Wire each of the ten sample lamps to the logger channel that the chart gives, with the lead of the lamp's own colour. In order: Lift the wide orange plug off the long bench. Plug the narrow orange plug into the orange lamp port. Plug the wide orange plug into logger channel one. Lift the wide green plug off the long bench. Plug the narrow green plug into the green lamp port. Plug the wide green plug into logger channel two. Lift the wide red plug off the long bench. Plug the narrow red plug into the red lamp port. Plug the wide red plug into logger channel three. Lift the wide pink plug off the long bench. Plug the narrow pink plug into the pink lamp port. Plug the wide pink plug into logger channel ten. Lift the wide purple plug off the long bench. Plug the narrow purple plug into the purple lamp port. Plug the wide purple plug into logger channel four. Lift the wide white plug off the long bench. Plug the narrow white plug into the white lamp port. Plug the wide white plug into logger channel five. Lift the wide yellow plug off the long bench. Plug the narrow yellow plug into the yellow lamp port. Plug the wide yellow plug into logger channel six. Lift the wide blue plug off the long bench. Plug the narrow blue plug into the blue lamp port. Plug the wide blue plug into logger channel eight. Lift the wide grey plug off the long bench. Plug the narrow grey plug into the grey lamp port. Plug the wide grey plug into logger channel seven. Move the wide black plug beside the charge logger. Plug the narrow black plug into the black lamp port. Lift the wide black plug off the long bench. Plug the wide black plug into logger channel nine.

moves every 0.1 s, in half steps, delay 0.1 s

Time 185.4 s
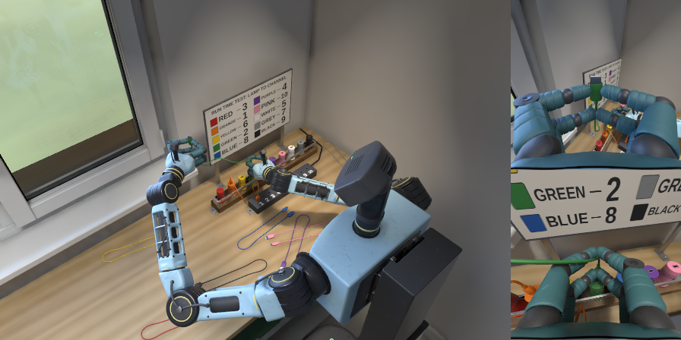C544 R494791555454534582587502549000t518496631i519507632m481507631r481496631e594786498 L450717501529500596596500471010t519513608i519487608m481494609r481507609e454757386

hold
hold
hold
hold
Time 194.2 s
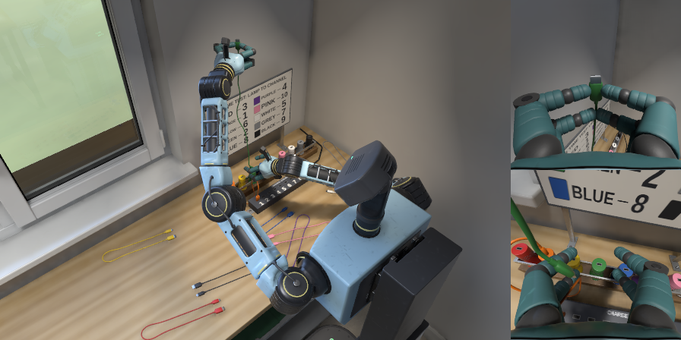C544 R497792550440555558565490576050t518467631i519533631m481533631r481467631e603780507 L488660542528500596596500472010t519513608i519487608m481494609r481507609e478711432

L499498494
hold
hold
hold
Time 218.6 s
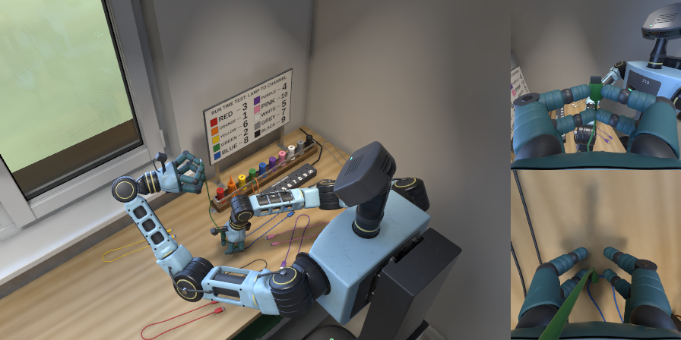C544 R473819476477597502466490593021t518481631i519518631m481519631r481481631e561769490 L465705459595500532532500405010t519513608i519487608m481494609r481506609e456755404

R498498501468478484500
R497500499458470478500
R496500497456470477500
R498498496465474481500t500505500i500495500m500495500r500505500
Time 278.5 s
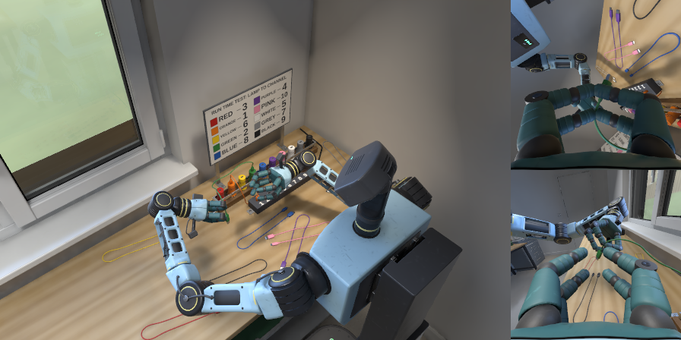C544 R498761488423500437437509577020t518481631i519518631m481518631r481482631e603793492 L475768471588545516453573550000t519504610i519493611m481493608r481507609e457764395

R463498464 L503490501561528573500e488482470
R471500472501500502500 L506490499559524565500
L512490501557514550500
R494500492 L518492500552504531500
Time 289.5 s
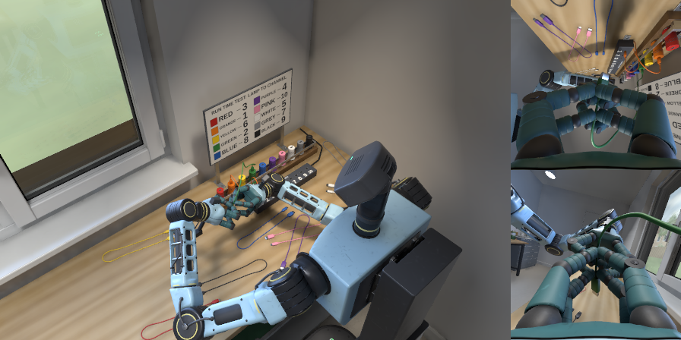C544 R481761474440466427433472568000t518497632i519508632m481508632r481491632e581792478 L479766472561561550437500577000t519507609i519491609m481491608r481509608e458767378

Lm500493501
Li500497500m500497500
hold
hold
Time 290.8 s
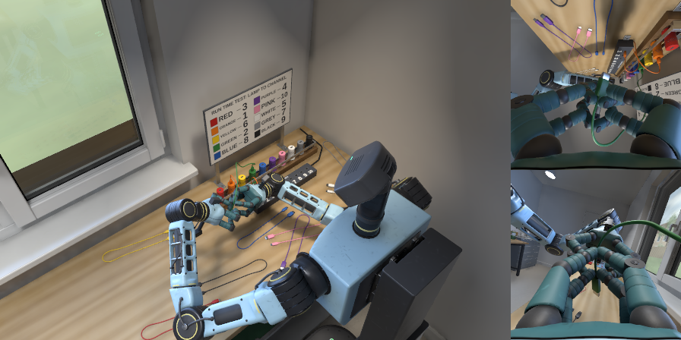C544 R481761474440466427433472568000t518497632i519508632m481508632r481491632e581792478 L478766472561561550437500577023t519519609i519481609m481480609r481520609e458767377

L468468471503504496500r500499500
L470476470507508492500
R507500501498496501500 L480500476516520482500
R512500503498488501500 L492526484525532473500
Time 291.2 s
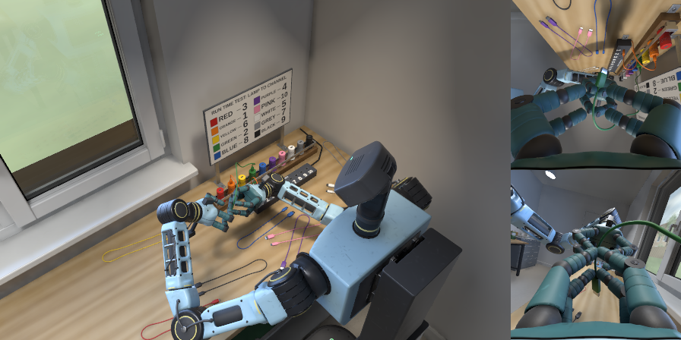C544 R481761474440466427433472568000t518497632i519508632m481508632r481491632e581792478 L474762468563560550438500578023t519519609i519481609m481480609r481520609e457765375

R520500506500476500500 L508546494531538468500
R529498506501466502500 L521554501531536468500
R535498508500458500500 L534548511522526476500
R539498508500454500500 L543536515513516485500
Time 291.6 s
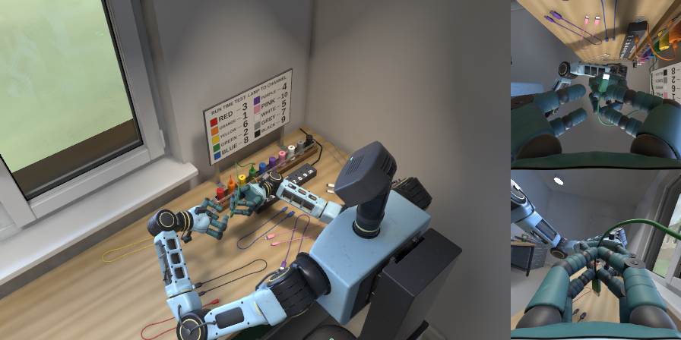C544 R483761474448466422426472562000t518497632i519508632m481508632r481491632e579790481 L473766466579542545452497588023t519519609i519481609m481480609r481519609e460771377

R541498507500452500500 L549526519
R538498506500454500500 L547520520
R533496504501462502500 L541516516
R523496502501472502500 L530510512
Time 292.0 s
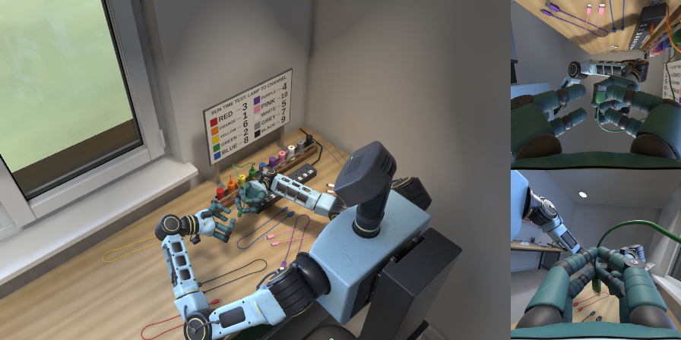C544 R489762475468465412413472542000t518497632i519508632m481508632r481491632e574784486 L480772468585534541458495591023t519519609i519481609m481480609r481519609e464776380

R516496501 L519506508
hold
hold
hold
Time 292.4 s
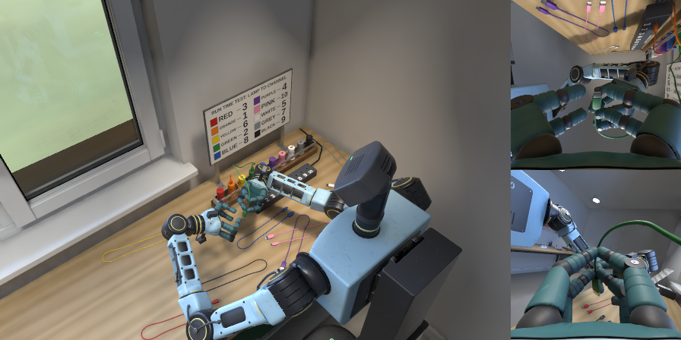C544 R492761476479465409409472531000t518497632i519508632m481508632r481491632e570780488 L483773470585534541458495591023t519519609i519481609m481480609r481519609e465778380

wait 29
L507500501501502502500
L512502506503502505500
L520506510503502507500
L527508514502502510500
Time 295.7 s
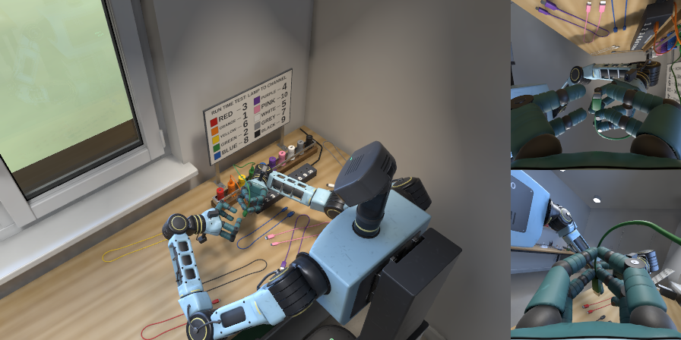C544 R492761476480465408409472531000t518497632i519508632m481508632r481491632e570780488 L484773470585535541459494591023t519519609i519481609m481480609r481519609e465778380

L529510515502502508500
L528510513
L522508509
L516504506
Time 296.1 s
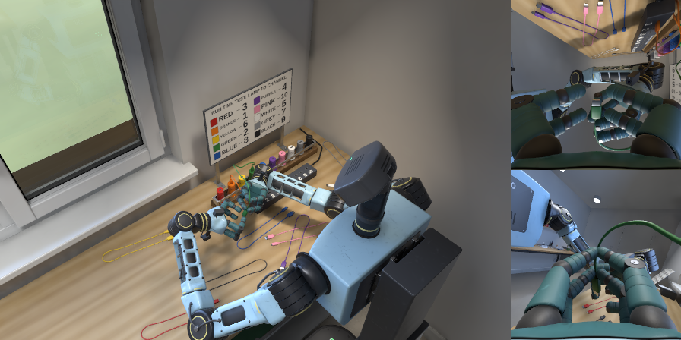C544 R492761476480465408409472531000t518497632i519508632m481508632r481491632e570780488 L488775473584538540460491591023t519519609i519481609m481480609r481519609e465779382

L511502504
hold
hold
Lt500495500i500505500m500505500r500495500
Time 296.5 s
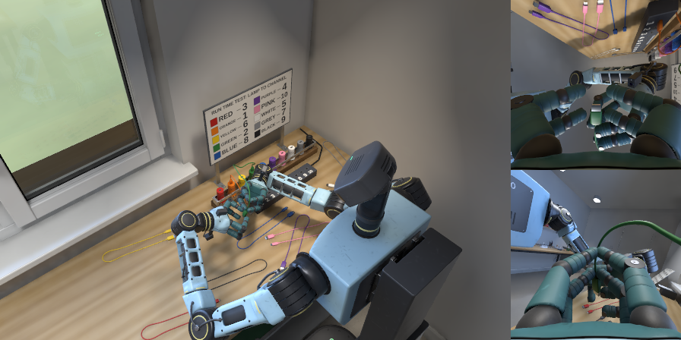C544 R492761476480465408409472531000t518497632i519508632m481508632r481491632e570780488 L489776474583538540460491591023t519519609i519481609m481480609r481519609e466779382

hold
Li500505500m500505500r500495499
Lt500495500i500505500m500505500r500495500
Lt500495500i500505500m500505500r500495500
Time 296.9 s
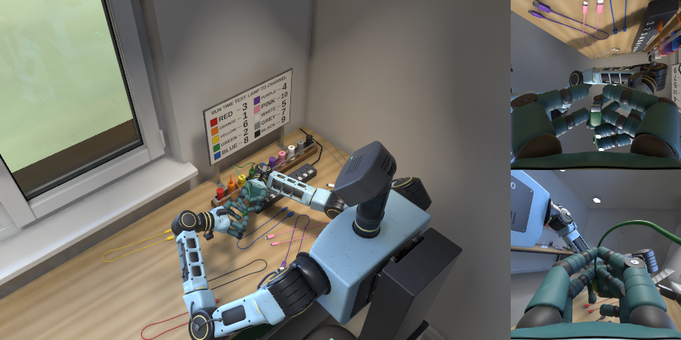C544 R492761476480465408409472531000t518497632i519508632m481508632r481491632e570780488 L490776474583538540460491591014t519515609i519485609m481484609r481515609e466779382

Lt500495500i500505500m500499500r500500499
Lt500495500i500505500m500499499r500501499
Lt500495500i500505500m500499499
Lt500495500i500505500
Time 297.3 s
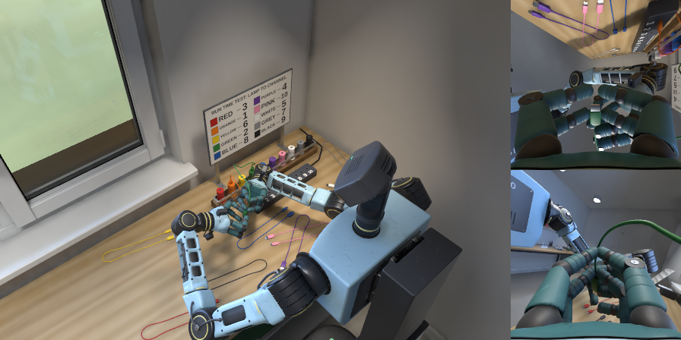C544 R492761476480465408409472531000t518497632i519508632m481508632r481491632e570780488 L490776474583538540460491591003t519509609i519490609m481485610r481515610e466779382

Lt500501500i500500499m500501500r500499500
Lt500500499i500502498m500504498r500496498
Li500501498m500503499
Lt500498498i500504497m500505497r500494497
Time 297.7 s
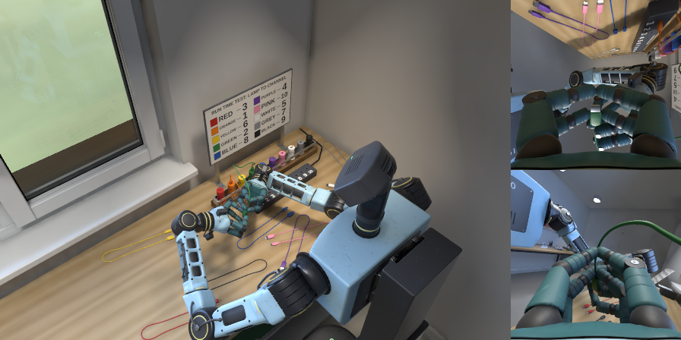C544 R492761476480465408409472531000t518497632i519508632m481508632r481491632e570780488 L490776474583538540460491591000t519507609i519493608m481485609r481514609e466779382

Lt500496497i500506495m500508495r500492495
hold
Lt500499500i500501499m500503498r500497498
Lt500501501i500499501m500501499r500499499
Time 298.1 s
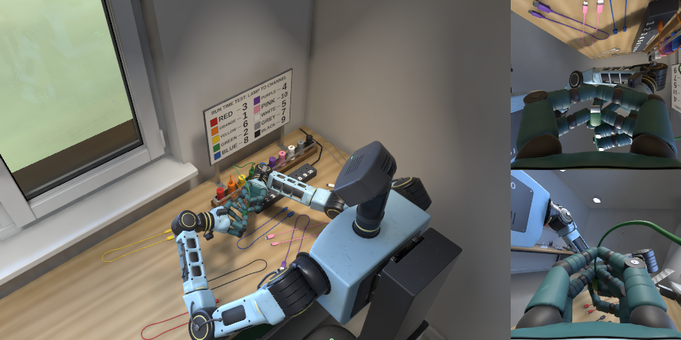C544 R492761476480465408409472531000t518497632i519508632m481508632r481491632e570780488 L490776474583538540460491591000t519506607i519494607m481486608r481513609e466779382

hold
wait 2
Lt500498498i500504497m500505497r500495497
Lt500496497i500506495m500508495r500492495
hold
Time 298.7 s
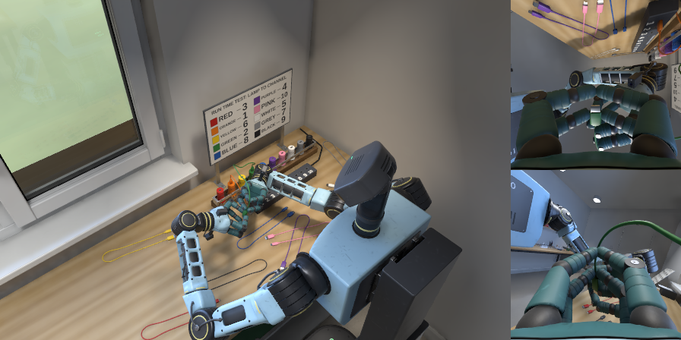C544 R492761476480465408409472531000t518497632i519508632m481508632r481491632e570780488 L490776474583538540460491591000t519507608i519493608m481486608r481514609e466779382

Lt500499500i500501500m500503499r500497499
Lt500501501i500499501m500501500r500499500
Lr500499499
Rt500508496i500486493m500487494r500513494
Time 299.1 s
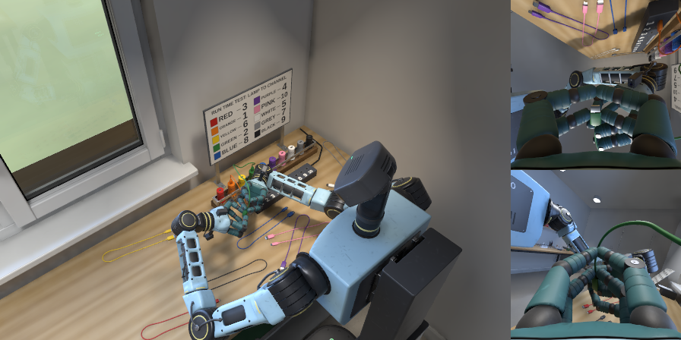C544 R492761476480465408409472531000t518497632i519508632m481508632r481491632e570780488 L490776474583538540460491591000t519507608i519493608m481486609r481514609e466779382

Rt500499498i500496496m500496497r500504497
Rt500488499i500507498m500507499r500494499 Lt500498498i500503498m500505497r500495497
Rt500485499i500511499m500510499r500490499 Lt500496497i500506496m500508495r500492495
Rt500488500m500511500r500489500
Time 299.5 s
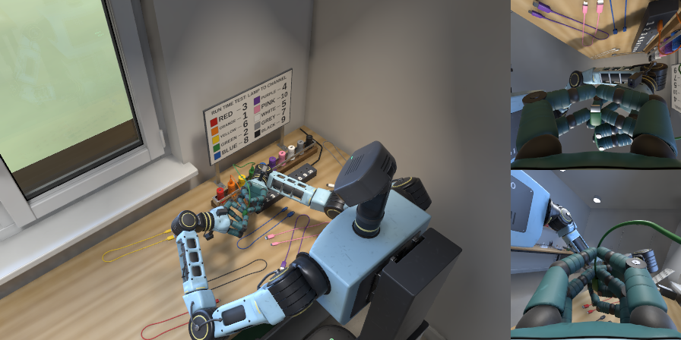C544 R492761476480465408409472531000t518494631i519508631m481509631r481490631e570780488 L489776474583538540460491591000t519507608i519493608m481486609r481514609e466779382

Rm500507501r500493501 Lt500499500i500501499m500503498r500497498
Rm500503500 Lt500501500i500499500m500501499r500499499
hold
Rr500501500 Lr500498499
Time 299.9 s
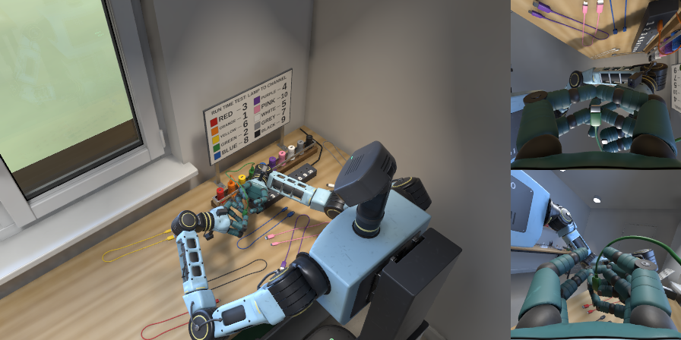C544 R492761476480465408409472531020t518482631i519518631m481519631r481481631e570780488 L490776474583538540460491591000t519507608i519493608m481486609r481514609e466779382

hold
Lt500498499i500503498m500505497r500495497
Lt500496498i500506496m500507495r500492495
Lm500508495
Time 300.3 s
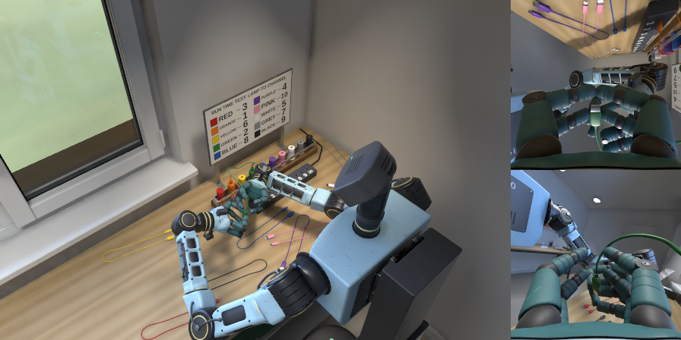C544 R492761476480465408409472531020t518482631i519518631m481519631r481481631e570780488 L489776474583538540460491591000t519507608i519493608m481486609r481514609e466779382

Lt500499500i500501500m500503499r500497499
Lt500501501i500499501m500501500r500499500
Lr500499499
hold
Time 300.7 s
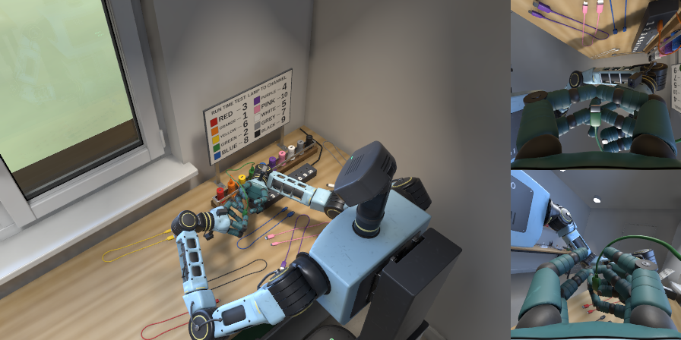C544 R492761476480465408409472531020t518482631i519518631m481519631r481482631e570780488 L489776474583538540460491591000t519507608i519494608m481486609r481514609e466779382

R504500503 Li500501499m500502498r500498498
R505502506 Lt500497498i500504497m500505496r500494496
R507506514499502498500 Lt500496497i500506496m500508495r500492495
R510508522501506497500 Li500505496m500507495
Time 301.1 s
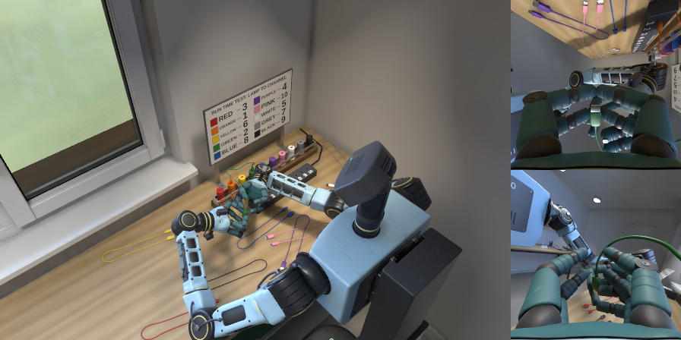C544 R492761476480465408409472531020t518482631i519518631m481519631r481482631e570780488 L490776474583538540460491591000t519507608i519493608m481486609r481514608e466779382

R515508522501518493500 Lt500501500i500499500m500502499r500498499
R520504515503534488500 Lm500501499
R526500503502552481500 Lr500499499
R528496493503566479500 Lt500499500i500501500m500502499r500498499
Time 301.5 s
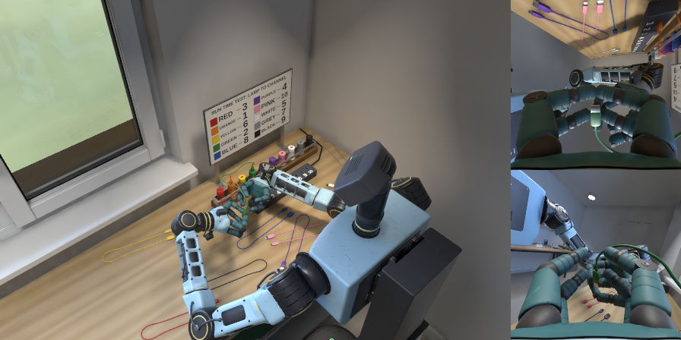C544 R493763479471467410411475538020t518482631i519518631m481519631r481482631e575784489 L489776474583538540460491591000t519507608i519493608m481486608r481514608e466779382

R530494488504572476500e636578451 Lt500497499i500504498m500505497r500495497
R531492485503576474500 Lt500496497i500506496m500508495r500492495
R528492485503576474500 Lm500507496r500493496
R526492485502574477500 Lt500501500i500499500m500502499r500498499
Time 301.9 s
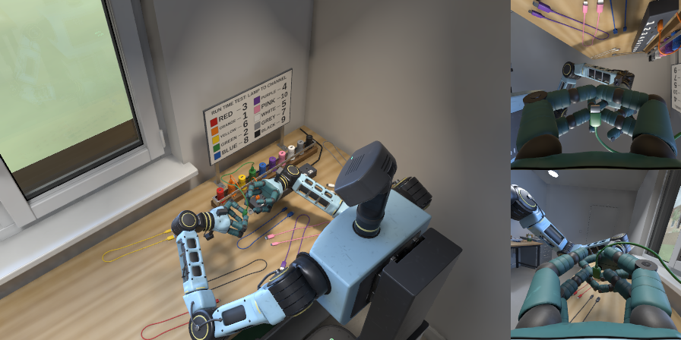C544 R496763478437476426428484567020t518482631i519519631m481519631r481482631e595796482 L490776474583538540460491591000t519506608i519494607m481486608r481513608e466779382

R523490487502562481500 Lt500501501m500501500r500499500
R519490489500548487500
R512492492501530493500 Lm500502499r500498499
Lt500498499i500502499m500504498r500496498
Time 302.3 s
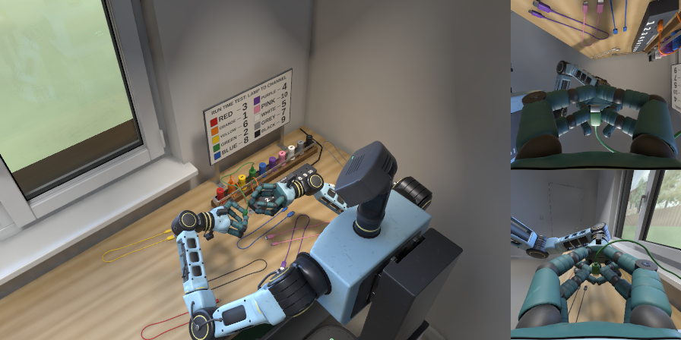C544 R499762477413486453454490588020t518482631i519519631m481519631r481482631e611801475 L490776474583538540460491591000t519507608i519493608m481485609r481514609e466779382

R504498498 Lt500496498i500505497m500507496r500493496
Lt500496497i500506496m500508495r500492495
Lt500499499i500503498m500505497r500496497
Lt500501500i500500501m500501499r500499499
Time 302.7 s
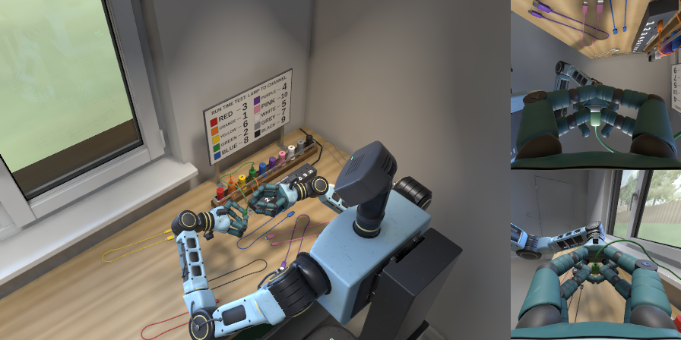C544 R499761477409487459460490591020t518482631i519519631m481519631r481482631e613801473 L490776474583538540460491591000t519506608i519494607m481486609r481513609e466779382

hold
R499498498
R494498496497500499500
R484496490
R475494485496500497500
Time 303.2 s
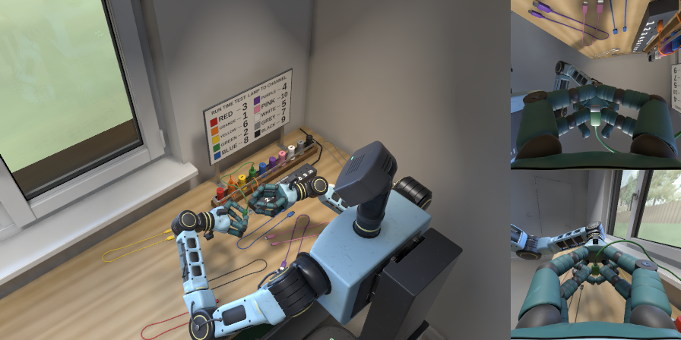C544 R499761476409487459460491591020t518482631i519519631m481519631r481482631e613801473 L490776474583538540460491591000t519507608i519493608m481485609r481514609e466779382

R472492482496502497500
R473494484
R479496488
R487496491
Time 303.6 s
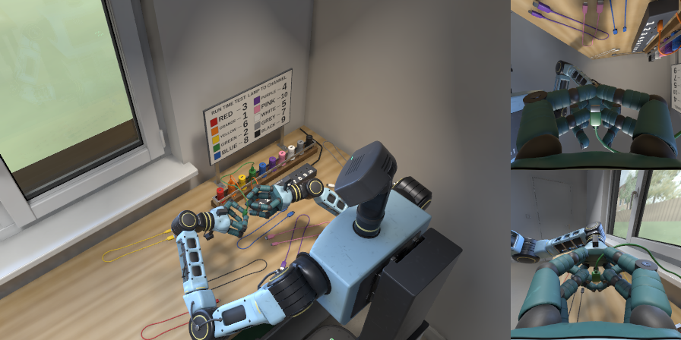C544 R494761474409488460461493592020t518482631i519519631m481519631r481482631e609801473 L490776474583538540460491591000t519507608i519493608m481485609r481514609e466779382

R493496494
hold
hold
hold
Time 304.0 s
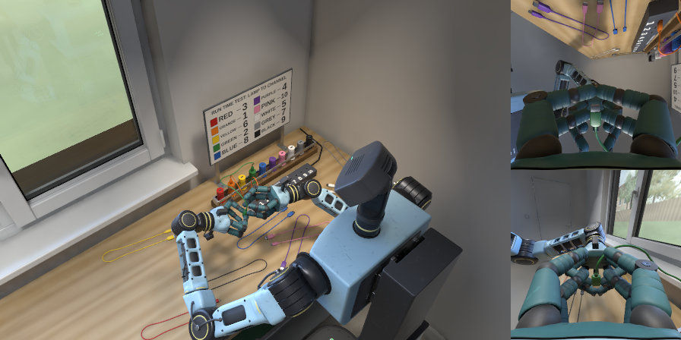C544 R492760473409488460461493592020t518482631i519519631m481519631r481482631e608801473 L490776474583538540460491591000t519507608i519493608m481485609r481514609e466779382

R499498498502500495500
R498496496504500489500t500504500i500496500m500496500r500506500
hold
Rt500504500i500496500m500496500
R502498499t500504500i500495500m500496500r500506500
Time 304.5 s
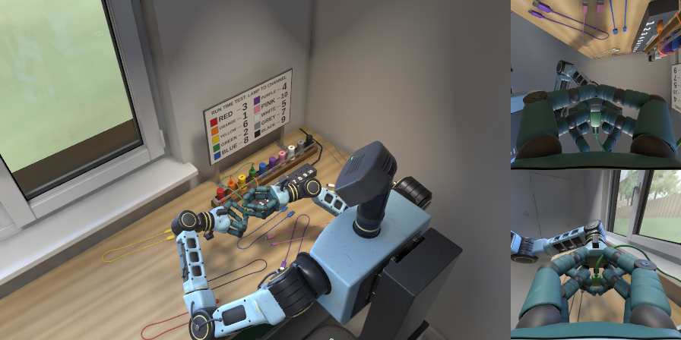C544 R492760473409492460461494592016t518484631i519516631m481517631r481485631e607800475 L490776474583538540460491591000t519507608i519493608m481485609r481514609e466779382

Rt500504500m500496500r500506500
Rt500504500i500495500m500496500r500506500
Rt500504500i500495500m500496500r500506500
Rt500504500i500495500m500496500r500504499
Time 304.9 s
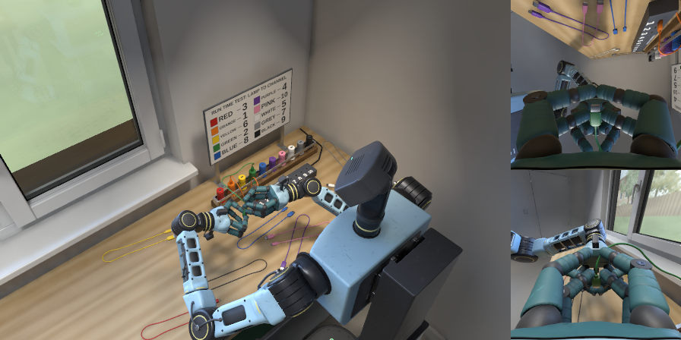C544 R492760473408493460461494592007t518489631i519512631m481512631r481491631e607800475 L490776474583538540460491591000t519507608i519493608m481485609r481514609e466779382

Rt500504500i500495500m500496500r500500499
Rt500504500i500495500m500501500r500500499
Rt500505500i500495500m500501500
Rt500505500i500495500
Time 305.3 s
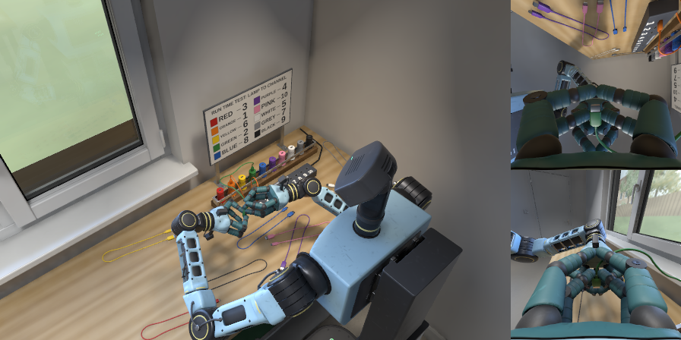C544 R492760473408493460461494592000t518493631i519507631m481510631r481491632e607800475 L490776474583538540460491591000t519507608i519493608m481485609r481514609e466779382

Rt500506500i500494500
Rt500503499i500495498m500497499r500503499
Rt500506497i500490495m500491497r500509497
Rt500505496m500492497r500508497
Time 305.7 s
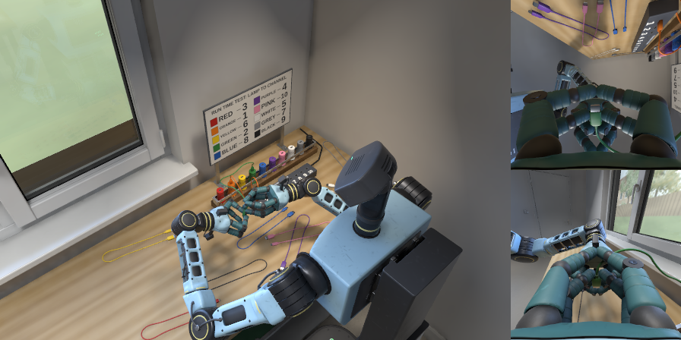C544 R492760473408493460461494592000t518495633i519507633m481511631r481492631e607800475 L490776474583538540460491591000t519507608i519493608m481485609r481514609e466779382

Rt500510495i500484492m500487495r500513494
Rt500513493i500480489m500482492r500518491
Ri500480490 Lt500502500i500497500m500501499r500499499
Lt500507501i500492501m500498500r500502500
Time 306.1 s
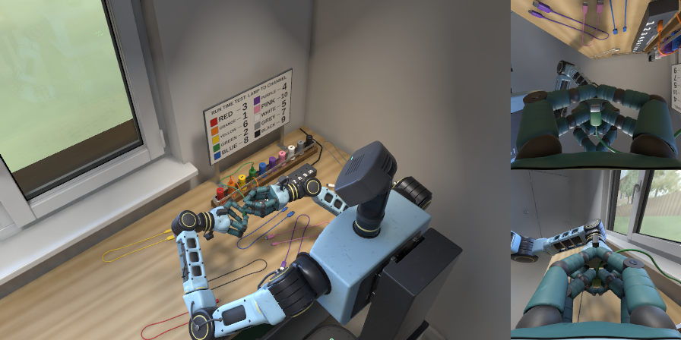C544 R492760473408493460461494592000t518495631i519506632m481509631r481493631e607800475 L490776474583538540460491591000t519507608i519493608m481485609r481514609e466779382

Lt500510501i500489501m500497500r500504500
hold
Lt500505500m500498500r500503500
Lr500501500
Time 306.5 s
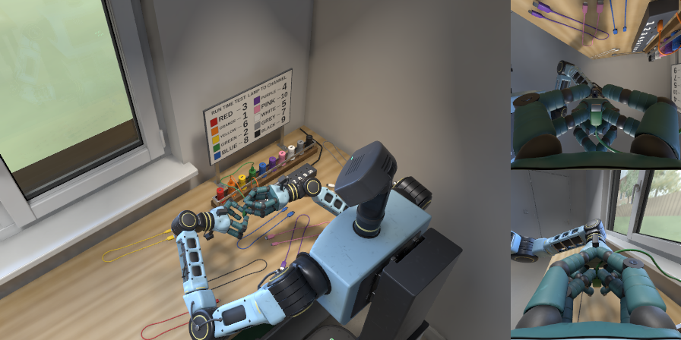C544 R492760473408493460461494592000t518495631i519506632m481509631r481493631e607800475 L490776474583538540460491591016t519516609i519484609m481483609r481517609e466779382

hold
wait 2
Le505506506
Le523524520
Le541540536
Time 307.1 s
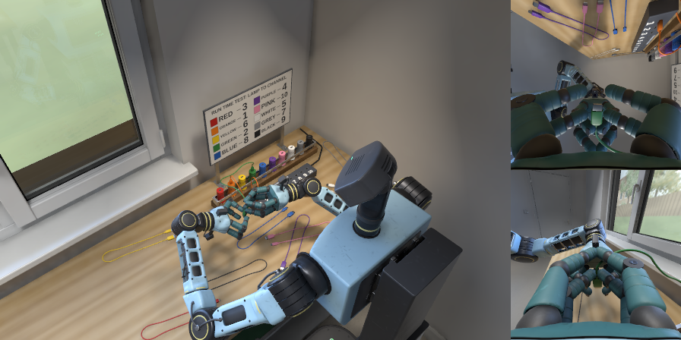C544 R492760473408493460461494592000t518495631i519506632m481509631r481493631e607800475 L490776474583538540460491591020t519518609i519482609m481482609r481518609e466779382

Le554550549
L504498500501502502500e561550555
Le549538548
hold
